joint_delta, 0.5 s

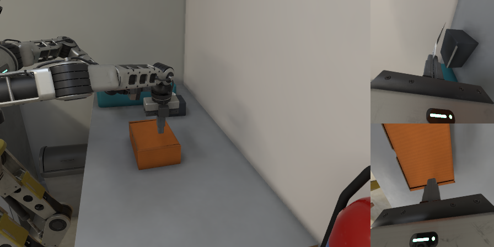R joints 98 5 -110 48 116 -77 -57, 574 -32 136, -1 14 -99, 100 9 0, 0. L joints 90 63 -121 102 -17 -57 22, 598 384 151, 95 26 -16, -19 10 -98, 0. Torso joints 390. Base. Camera 468 -862 562, 21 88 -43, 98 -21 3

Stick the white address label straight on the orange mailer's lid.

R501500500501500500500500 L530536497570450668427500 B500500500
